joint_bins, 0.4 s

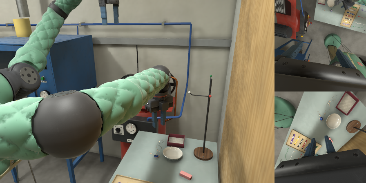R joints 100 -8 -98 81 -79 83 -49, 656 369 1010, 0 -1 -100, 68 73 0, 29. L joints 28 122 8 119 135 -105 29, 405 500 1415, 0 0 -100, 0 -100 0, 110. Torso joints 645. Camera 821 -388 1461, -30 88 -37, 95 31 -3

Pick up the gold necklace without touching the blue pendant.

113 105 116 107 120 116 163 36 128 128 128 128 128 128 128 255 128
